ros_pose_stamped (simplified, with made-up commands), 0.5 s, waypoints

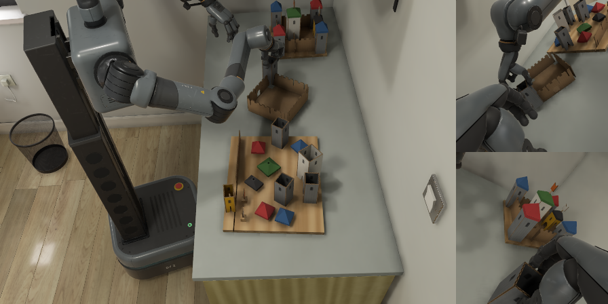R 637 85 123, 0 2 -100, 79 61 1, 38, tips 17 20 123, 26 74 124, 6 74 124, -14 43 56. L 487 231 192, 1 0 -100, -67 74 -1, 45, tips 17 -16 123, 26 -78 124, 6 -78 124, -15 -78 121. Base. Camera 155 -1202 1232, 13 63 -77, 95 -29 -8
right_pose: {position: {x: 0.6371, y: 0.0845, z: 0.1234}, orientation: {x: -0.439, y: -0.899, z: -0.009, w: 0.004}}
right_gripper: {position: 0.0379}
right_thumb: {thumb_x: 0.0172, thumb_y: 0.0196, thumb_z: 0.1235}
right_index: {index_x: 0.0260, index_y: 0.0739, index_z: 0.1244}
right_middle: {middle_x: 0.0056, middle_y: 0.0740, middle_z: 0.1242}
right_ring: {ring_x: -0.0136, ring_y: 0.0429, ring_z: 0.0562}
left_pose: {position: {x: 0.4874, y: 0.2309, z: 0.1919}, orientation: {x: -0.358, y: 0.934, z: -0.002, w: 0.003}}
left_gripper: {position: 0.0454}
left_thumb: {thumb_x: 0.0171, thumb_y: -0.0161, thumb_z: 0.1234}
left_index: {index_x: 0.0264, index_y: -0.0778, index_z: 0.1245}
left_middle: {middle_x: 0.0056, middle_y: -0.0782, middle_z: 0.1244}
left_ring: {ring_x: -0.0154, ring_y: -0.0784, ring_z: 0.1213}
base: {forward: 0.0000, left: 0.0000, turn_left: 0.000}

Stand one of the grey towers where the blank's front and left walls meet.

right_pose: {position: {x: 0.6377, y: 0.0853, z: 0.0994}, orientation: {x: -0.438, y: -0.899, z: 0.005, w: 0.001}}
right_gripper: {position: 0.0230}
right_thumb: {thumb_x: 0.0186, thumb_y: 0.0322, thumb_z: 0.1214}
right_index: {index_x: 0.0251, index_y: 0.0676, index_z: 0.1234}
right_middle: {middle_x: 0.0056, middle_y: 0.0689, middle_z: 0.1230}
right_ring: {ring_x: -0.0134, ring_y: 0.0425, ring_z: 0.0565}
left_pose: {position: {x: 0.4879, y: 0.2307, z: 0.1917}, orientation: {x: -0.358, y: 0.934, z: -0.002, w: 0.003}}
left_gripper: {position: 0.0456}
left_thumb: {thumb_x: 0.0171, thumb_y: -0.0158, thumb_z: 0.1234}
left_index: {index_x: 0.0262, index_y: -0.0780, index_z: 0.1245}
left_ring: {ring_x: -0.0156, ring_y: -0.0791, ring_z: 0.1213}
